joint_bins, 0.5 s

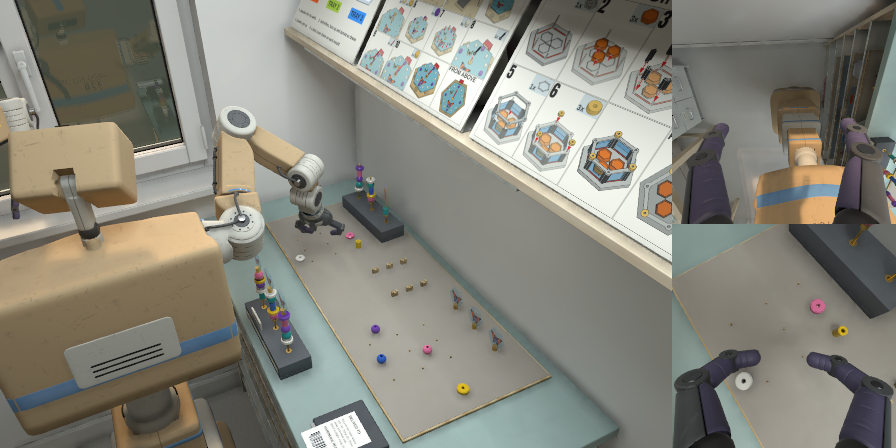R joints 118 10 106 133 65 -25 -105, 291 -567 81, 41 -31 -85, -60 -80 0, 48, tips 0 -33 130, 0 32 130. L joints 157 -8 -144 77 -35 76 -88, 397 98 320, 0 0 -100, 0 -100 0, 126, tips 0 75 146, 0 -74 147. Torso joints 474. Base. Camera -953 -87 1001, 77 -32 -56, -42 -91 -5

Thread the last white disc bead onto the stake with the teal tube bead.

136 145 161 152 136 115 34 96 128 128 128 128 128 128 128 128 128 128 128 128 128 255 128 128 128 128 128 128 128 128 128 128
